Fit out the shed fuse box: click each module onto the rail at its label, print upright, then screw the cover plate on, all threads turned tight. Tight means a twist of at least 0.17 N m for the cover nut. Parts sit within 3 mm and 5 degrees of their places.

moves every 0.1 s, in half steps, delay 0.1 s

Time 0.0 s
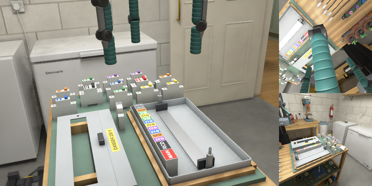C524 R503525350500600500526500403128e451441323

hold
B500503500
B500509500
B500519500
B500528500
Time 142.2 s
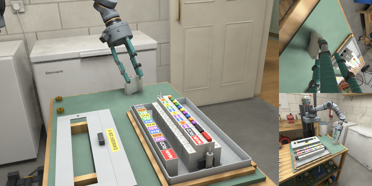C524 R493584488534586462593474526052e439481480

R511426467500508500500
R523426445500516500500
R536442425500522500500
R542462413498526500500
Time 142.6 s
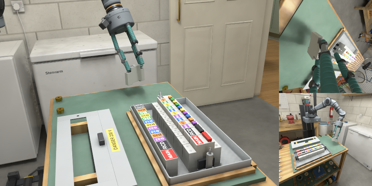C524 R496568480531586460595474518052e441471472

R545478406498526500500
R545490404500526500500
R545496402500528500500
R545502404500528500500
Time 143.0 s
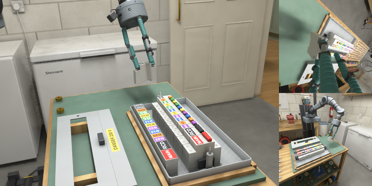C524 R506564459522586454597474498052e449472461

R542512411500524500500
R538524425500522500500
R523538455498514498500
R511548481
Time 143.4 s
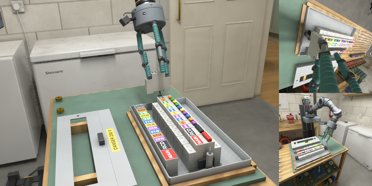C524 R514567441512586451595475480052e458479453

R502532498
hold
R500500500502500500500
R500500500
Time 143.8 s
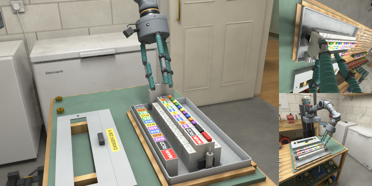C524 R515573440513586450594474480052e458481453

R500500500
R502502498
R505504495500500502500
R505506493
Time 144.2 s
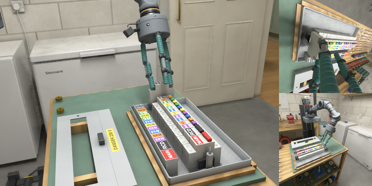C524 R515573440513586451595474480052e459482453

R505508495
R502510498
R500510500
R500510500
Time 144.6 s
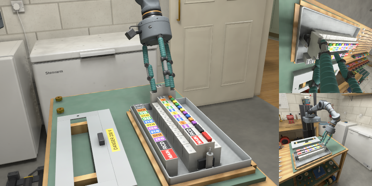C524 R516575439512586451595475480052e460484453

R500506500
hold
hold
R500512500e503514494
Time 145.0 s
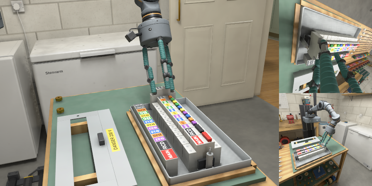C524 R516576439512586451595475480052e460484453

R500526500
R500530500
R500526500
R500522500
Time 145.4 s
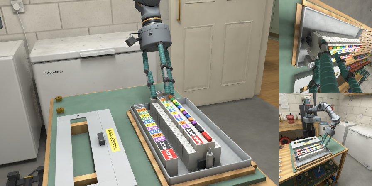C524 R516581439512586451595475480052e461488452

R500520500
R500526500
R500532500
R500532500
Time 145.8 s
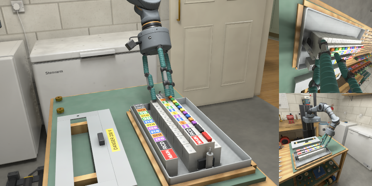C524 R516583439513586451595474480052e461490453

R500534500502500502500
hold
hold
R500518500500500502514
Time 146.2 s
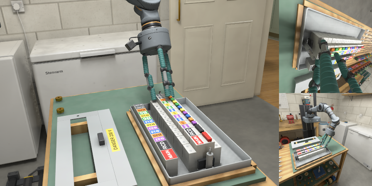C524 R516583439513586451594474480052e461490453

R498500500
R492478501504502499500
R477460503509506497500
R447464504517512496494
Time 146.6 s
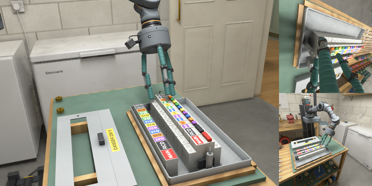C524 R514579439512587453594474477066e459483451

R424480509523518495500
R412494509527522496500
R409500510529522496500
R407500510529522496500
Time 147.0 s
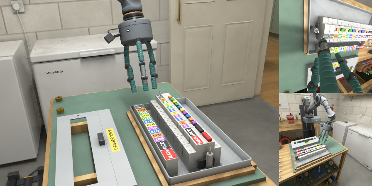C524 R496577442511594469588476460060e450466443

R407500510529522498500
R409502510531522499500
R411502511531522497500
R409502510529522496500
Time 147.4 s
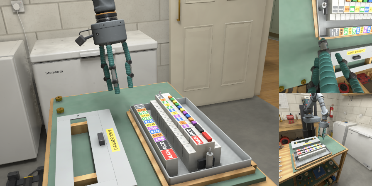C524 R476577444512599488580483442060e439455434

R411504511529522498500
R432514508522518499500
R455522505516512500500
R477520505
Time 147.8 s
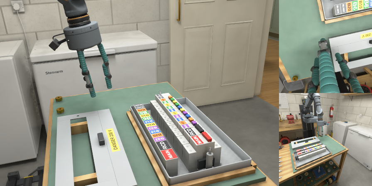C524 R462579446514599503571492430060e432451429

R491510503
hold
hold
R498500500500500500500
